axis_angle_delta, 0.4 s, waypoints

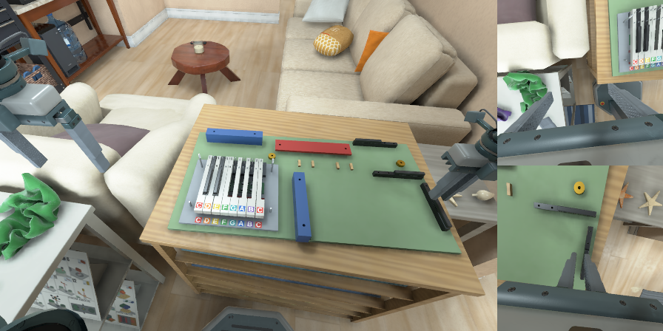R 501 -475 74, -1 1 -100, 0 -100 -1, 18. L 395 398 237, 0 0 -100, 0 -100 0, 128. Base. Camera 130 6 587, 64 6 -77, 9 -100 0

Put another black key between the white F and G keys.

right position: -0.1 -1.7 -0.9; rotation: -0.99 -0.05 -0.13 0.5
left position: 0.0 0.0 0.0
base: 0.0 0.0 0.0
